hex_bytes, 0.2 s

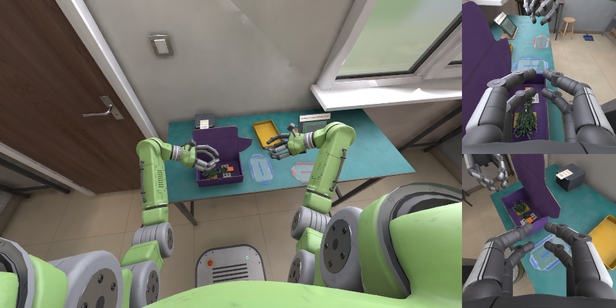R 170 578 425, -73 63 26, 40 8 91, 17, tips 18 -16 146, 18 17 146, -18 16 146, -18 -16 146. L -69 605 383, 88 46 11, 13 0 -99, 9, tips 19 13 145, 18 -12 144, -18 -12 144, -18 12 144. Base. Camera 807, 0 83 56, 100 0 0

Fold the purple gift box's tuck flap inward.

93B859907934921719DB68008008008008008008008008008008008007D57265F480D8957FFDCB80D7FF800800800800800800800800800800800800800
